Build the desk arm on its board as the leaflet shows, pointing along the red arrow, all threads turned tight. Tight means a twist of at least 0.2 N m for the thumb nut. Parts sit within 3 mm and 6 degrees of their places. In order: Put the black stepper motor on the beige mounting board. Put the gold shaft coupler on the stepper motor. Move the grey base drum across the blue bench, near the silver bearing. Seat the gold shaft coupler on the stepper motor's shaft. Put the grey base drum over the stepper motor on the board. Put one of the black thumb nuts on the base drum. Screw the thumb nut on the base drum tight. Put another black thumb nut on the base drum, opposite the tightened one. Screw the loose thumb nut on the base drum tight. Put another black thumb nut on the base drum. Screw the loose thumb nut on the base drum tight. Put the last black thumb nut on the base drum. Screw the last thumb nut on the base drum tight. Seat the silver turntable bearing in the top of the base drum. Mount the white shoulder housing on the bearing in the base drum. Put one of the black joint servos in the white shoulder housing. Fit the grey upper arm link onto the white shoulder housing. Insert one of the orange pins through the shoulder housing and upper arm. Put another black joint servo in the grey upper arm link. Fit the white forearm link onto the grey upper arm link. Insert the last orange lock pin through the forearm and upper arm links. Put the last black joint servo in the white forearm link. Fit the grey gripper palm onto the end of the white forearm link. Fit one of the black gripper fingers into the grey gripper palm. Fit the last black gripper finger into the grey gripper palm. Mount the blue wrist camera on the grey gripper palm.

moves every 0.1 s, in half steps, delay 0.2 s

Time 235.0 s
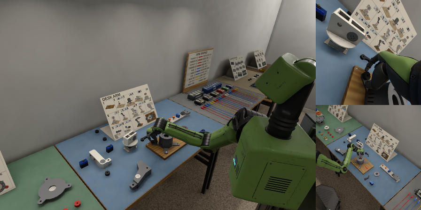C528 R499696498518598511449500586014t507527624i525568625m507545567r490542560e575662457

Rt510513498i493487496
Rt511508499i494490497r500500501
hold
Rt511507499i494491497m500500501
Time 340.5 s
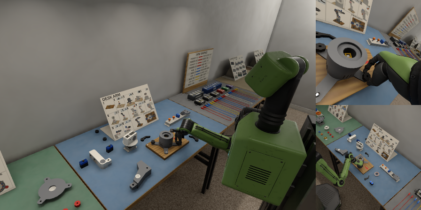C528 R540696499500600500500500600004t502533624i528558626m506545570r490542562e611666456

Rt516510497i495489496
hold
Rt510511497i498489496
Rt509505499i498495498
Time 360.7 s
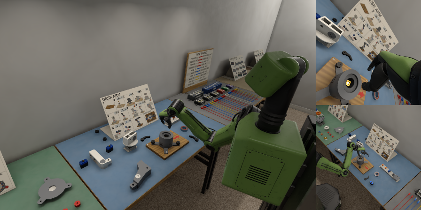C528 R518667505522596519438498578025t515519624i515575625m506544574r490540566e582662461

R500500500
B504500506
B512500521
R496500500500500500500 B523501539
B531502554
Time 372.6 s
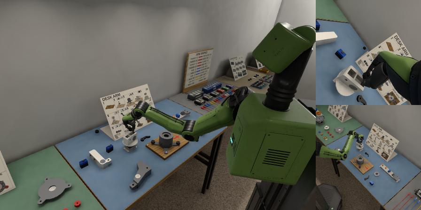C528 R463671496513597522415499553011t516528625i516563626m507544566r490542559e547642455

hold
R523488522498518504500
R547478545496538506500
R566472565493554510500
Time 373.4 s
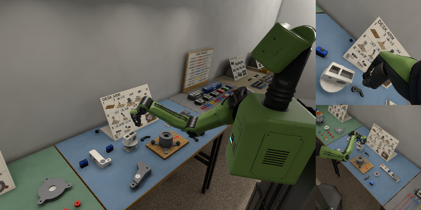C528 R474667507512598514438497578011t516528625i516563626m507544566r490542559e553639463

R562522568493566512500t500506499i500494499
R564536554491566507500
R572546539492566503500m500500501
R579550519492564497500i501493498r500500501
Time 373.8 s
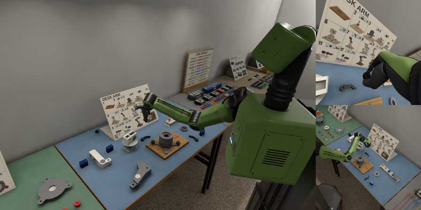C528 R486668520507600504480497598011t515528624i515563626m507544566r490542558e557635470

R586552504493564491500i501494498
R589552488493564487500i501493498
R588552478493564483500t501508498i501493498
R578548475495562484500t501509498i501492498m500500499r500501499
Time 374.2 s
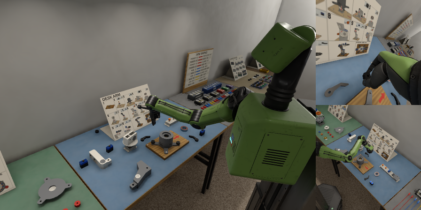C528 R502678525508600495526503597011t515528625i515563626m507544566r490542559e559634471

R566542478497560486500t501510497i502490497m500500498r500501498
R541538487499556490500t501511497i502489497m500500497
R519534491498546496500t501512497i502488497r500501498
R504520496500526500500t501511497i501489497
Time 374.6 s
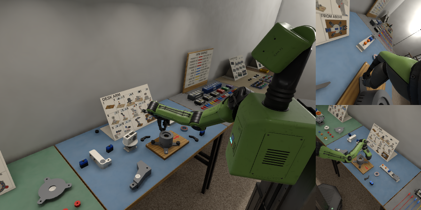C528 R518688520514598487565501576010t516528625i515563626m507544566r490542558e559636470

R500508498500510500500t501512497i502488496m500501499
Rt501508498i501492497
Rt500505499i500495499m500500501r500499501
Ri500495499m500499502r500499502
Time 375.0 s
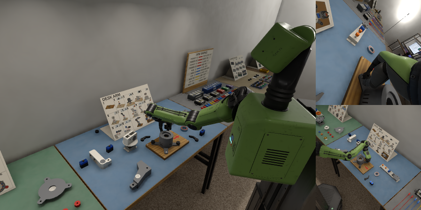C528 R520693519512598483580500560010t516529624i515563626m507545563r490543556e553634469

Rm500499503
Ri501493498r500499502
R502498500
hold
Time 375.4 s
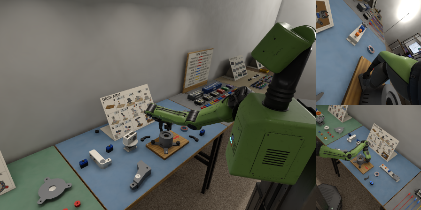C528 R520693519512598483580500560011t515528624i515564626m507544565r490542558e553634469

hold
hold
R500500502500502500500
R500502504500504500500
R500502504500504500500
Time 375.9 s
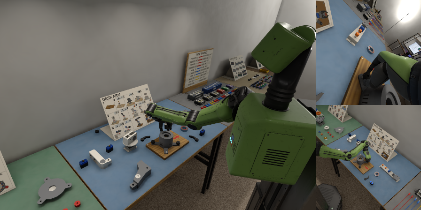C528 R520693519512598483580500560011t515528625i515563625m507544566r490542559e553634469

R500504502502504500500
R500504500502506500500
R500506498500508500500
R500506500500508500500
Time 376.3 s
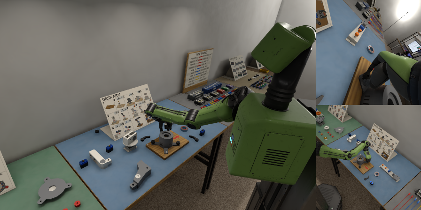C528 R520693520512598483582500558011t515528625i515563625m507544566r490542559e552633469

R498506500500508500500
R500506500500508500500
R500508498500508500500
R500508498500508500500t501507498
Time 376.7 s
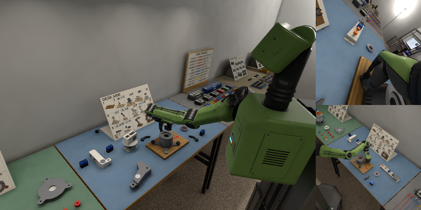C528 R520694520511598483585500553011t515528625i515563625m507544566r490542559e550632469

R500508498500506500500t501508498i501492498r500500499
Rt502506499i501495499
Rr499500500
Rr500500501
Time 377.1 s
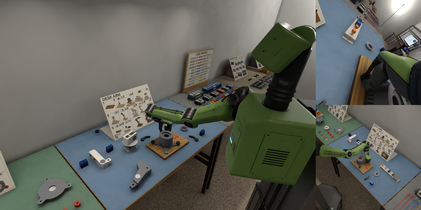C528 R520696520509598482588501548011t515528624i515563625m507544566r490542559e548631469

Rm500500501
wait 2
Rt501506498i501494498m500500501r500500501
Rt500496500i500504500m500500502r500500502
Rt498495500i501505500m500500503r500499503
Rt493497500i507503500
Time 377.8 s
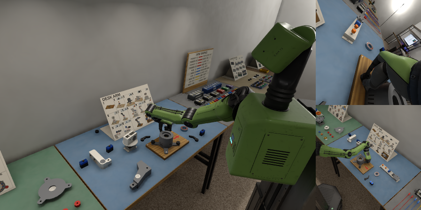C528 R520696520509598482588501548011t515527625i516563625m507544567r490542559e548631469

R500500500t487502500i512498500m500500502r500500502
Rt485507500i514494500m500500502r500500502
Rt490508500i509493500
Rt499510500i502491499m500500502
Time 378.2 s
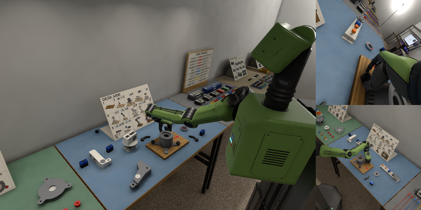C528 R520696520509598482588501548016t509524625i522566625m507544570r490541562e548631469

Rt507512500i495488498r500500501
Rt510513499i493487497
Rt511507500i494492498r500500501
Rt511507499i495492497
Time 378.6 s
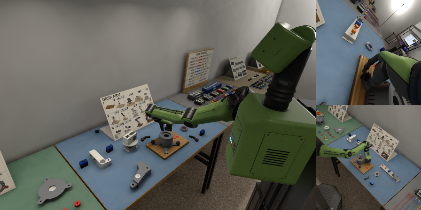C528 R520696520509598482588501548001t501534625i529556625m507544572r490541564e548631469

Ri494492496m500500501r500500501
Rt511508498i494492496
Rt512509497i493492496
Rt513510497i494491496
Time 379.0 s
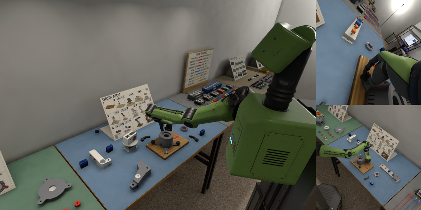C528 R520696520509598482588500548004t504532625i527557626m507544572r490541565e548631469

Rt513511497i495490496
Rt512513496i496489496
hold
Rt505499500i497502500
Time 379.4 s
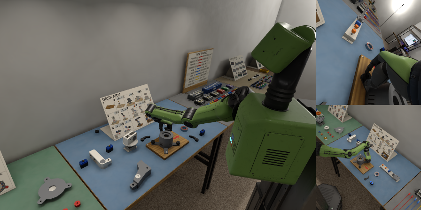C528 R520696520509598482588501548009t509528625i521561626m507544573r490541565e548631469

Rt504496500i498505500
Rt502495500
Rt496497500i503503500
Rt489500500i511500500
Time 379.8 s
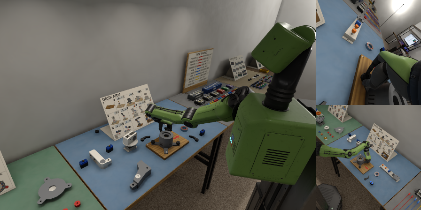C528 R520696520509598482588501548013t516526625i515564626m507544573r490541565e548631469

Rt484505500i515495500
Rt486508500i514493500
Rt494509500i506491499
Rt503512500i497489498
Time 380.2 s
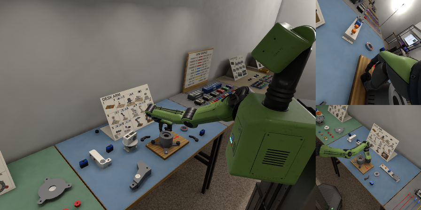C528 R520696520509598482588501548016t506524625i525566626m507544573r490541565e548631469

Rt510513498i493487496
Rt511508499i493490497
Rt511508499i494492497
Rt511507499
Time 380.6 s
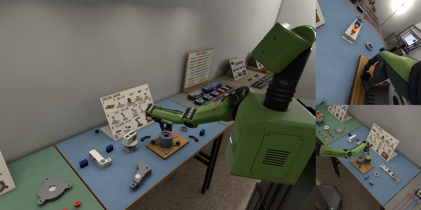C528 R520696520509598482588501548002t501533625i529556625m507544573r490541565e548631469

Rt511508498i494492496
Rt512509498i494492496
Rt513510497i494491496
Rt513511497i494490496
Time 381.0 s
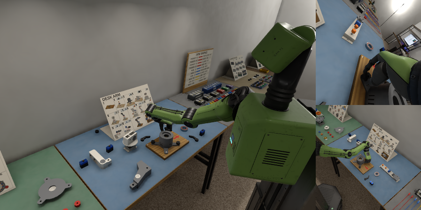C528 R520696520509598482588500548005t504531625i526558626m507544573r490541565e548631469

Rt512512496i494489496
Rt511513496
Rt506500500i497501500
Rt504498500i499504500
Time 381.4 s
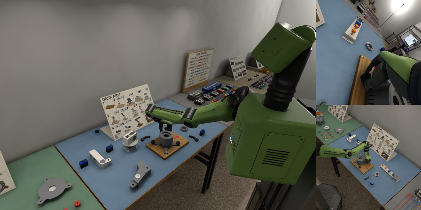C528 R520696520509598482588501548010t510528625i520561626m507544573r490541565e548631469

Rt503496500i499505500
Rt499497500i501503500
Rt492499500i508501500
Rt486504500i514497500
